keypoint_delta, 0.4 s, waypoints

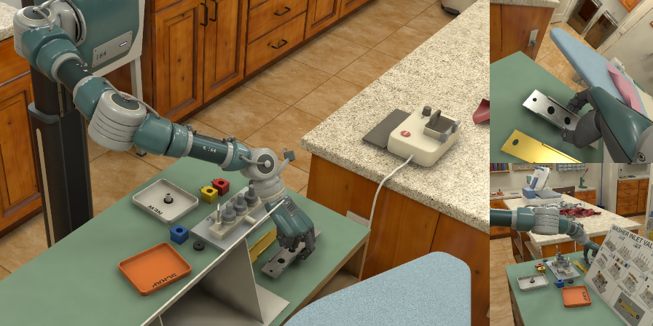R 172 1169 1267, -1 100 1, 80 1 -59, 35, tips 14 21 124, 24 70 125, 6 71 125, -10 43 56, -22 42 51. Base. Camera 2045, 3 59 80, 100 -5 0

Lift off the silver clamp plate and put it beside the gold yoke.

R500511500513500491490499508t503520495i499488497m500491497r500500500l501499500 B500500500
